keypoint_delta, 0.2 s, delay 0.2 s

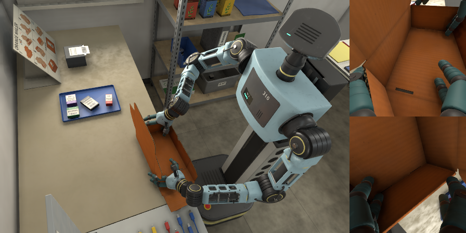R 21 990 697, -47 88 4, -88 -47 -4, 112, tips 19 -66 131, 19 73 128, -19 67 131, -19 -55 135. L 72 1014 479, -55 49 67, 78 2 63, 105, tips 19 60 131, 19 -61 131, -19 -60 131, -19 59 132. Base. Camera 1794, 10 78 62, 99 -13 0

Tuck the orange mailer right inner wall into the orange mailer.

R487508502539497507525532498i500488506m500500500r500498499 L501512499494512490500495498i500502501m500500500r500473503 B500500500
